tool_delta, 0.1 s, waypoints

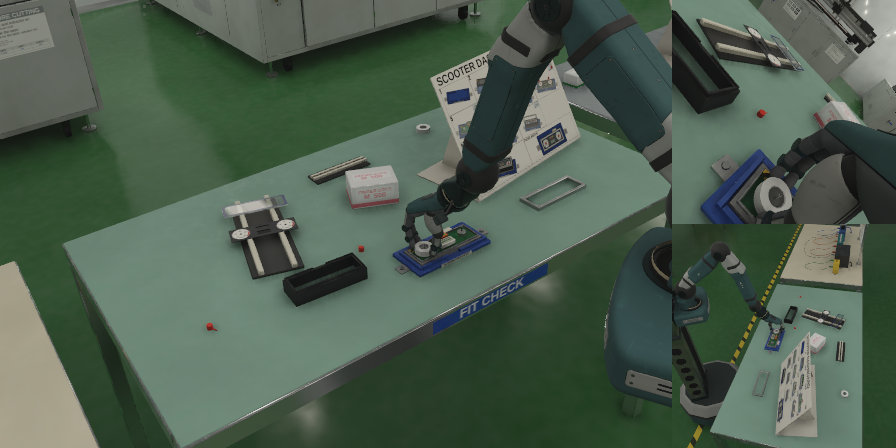R 122 833 1153, -1 100 0, -64 0 77, 33, tips 15 22 124, 24 69 126, 7 70 125. Base. Camera 871, -4 56 83, 100 7 0

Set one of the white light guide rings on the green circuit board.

R500500499500499499502t500498500i500502500m500502500 B499500500
